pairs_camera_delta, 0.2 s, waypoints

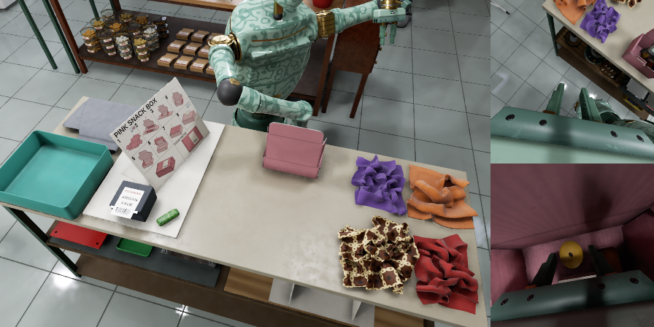R 186 -7 1408, -12 89 44, -96 -21 18, 60. L 571 -492 1409, 8 91 40, -99 13 -10, 30. Base. Camera 1927, 0 -62 -78

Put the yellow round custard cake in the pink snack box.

R: position x=+0 y=-9 z=-9 rotation rx=+0.2 ry=+0.2 rz=+0.0 | L: position x=+0 y=+0 z=+0 rotation rx=+0.2 ry=-0.2 rz=-0.7 | base forward=+0 left=+1 turn_left=+0.0
